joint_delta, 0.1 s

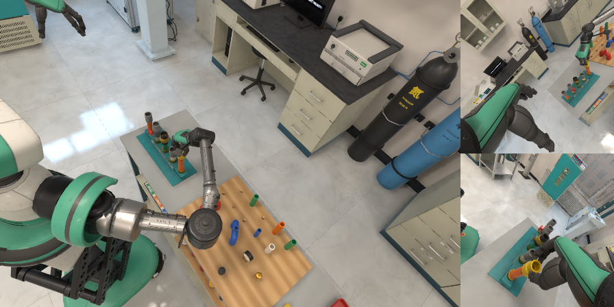R joints 80 86 -78 111 114 -62 -45, 415 -301 203, 0 0 -100, 45 89 0, 20, tips 15 28 125, 24 63 126, 6 64 125, -10 42 56, -22 41 51. L joints 103 23 -33 72 80 -114 -3, 480 133 565, 0 0 -100, -62 78 0, 96, tips 15 12 123, 21 -106 124, 4 -106 125, -13 -107 122, -28 -104 102. Torso joints 332. Base. Camera -155 -541 1111, 57 4 -82, 27 -95 15

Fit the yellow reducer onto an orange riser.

R498500499502498503496485t502514497i499491497m500496499r500500500l501499501
